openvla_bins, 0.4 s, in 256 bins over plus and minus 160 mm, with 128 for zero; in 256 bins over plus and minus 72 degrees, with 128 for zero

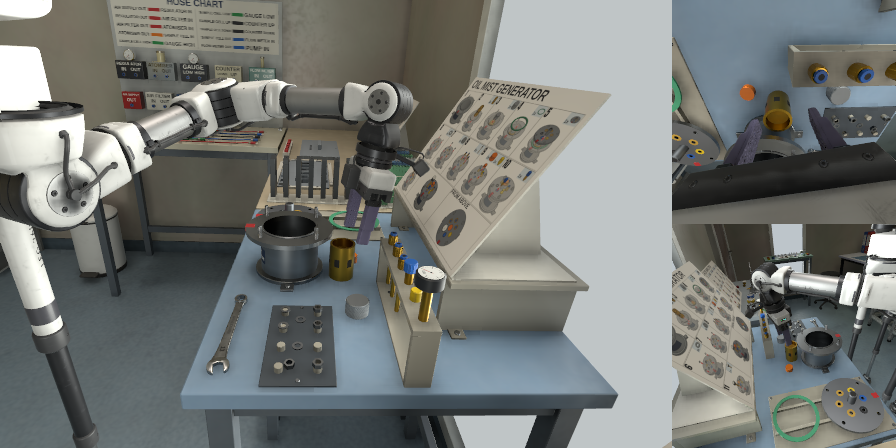R 37 8 689, -21 91 35, 26 40 -88, 66. Camera 1237, 5 -92 -40

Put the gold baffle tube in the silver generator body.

126 121 135 124 122 141 154
